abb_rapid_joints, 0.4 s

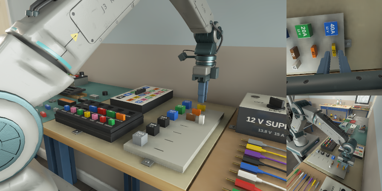R joints 13 42 9 77 -7 61 86, 661 -89 63, 0 -1 -100, 100 1 0, 18. Torso joints 475. Base. Camera -12 -294 275, 79 54 -29, 57 -82 0
MoveAbsJ [13.4,42.4,8.5,76.7,-7.2,61.5,85.9], vmax, fine, tool0;
g_MoveTo 17.7;
Set_torso [474.9];
Set_base [0.0,0.0,0.0];

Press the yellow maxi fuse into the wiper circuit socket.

MoveAbsJ [13.1,43.8,8.1,78.2,-7.3,58.5,86.1], vmax, fine, tool0;
